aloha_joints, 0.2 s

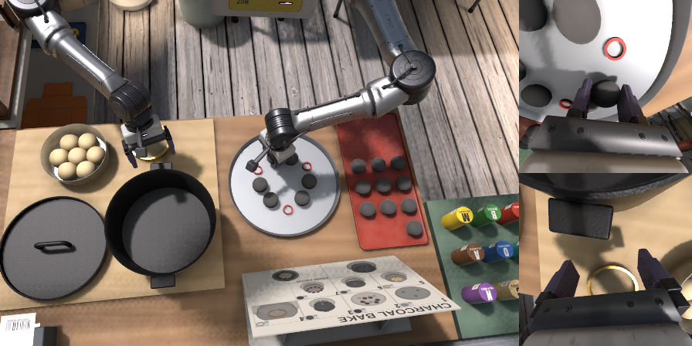R joints 96 66 -106 118 -107 58 -146, 510 -304 88, 38 16 -91, 39 -92 0, 94. L joints 92 20 -107 99 89 -74 25, 490 30 41, 0 0 -100, -82 -58 0, 42. Torso joints 422. Base. Camera 951 -84 1075, -37 6 -93, 2 100 6
[1.609, 0.341, -1.865, 1.734, 1.560, -1.289, 0.432, 0.45, 1.667, 1.147, -1.854, 2.051, -1.868, 1.012, -2.545, 1.00, 0.422, 0.000, 0.000, 0.000]

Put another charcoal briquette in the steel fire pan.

[1.581, 0.328, -1.875, 1.715, 1.533, -1.270, 0.435, 0.34, 1.667, 1.147, -1.854, 2.051, -1.868, 1.011, -2.545, 1.00, 0.422, 0.000, 0.000, 0.000]
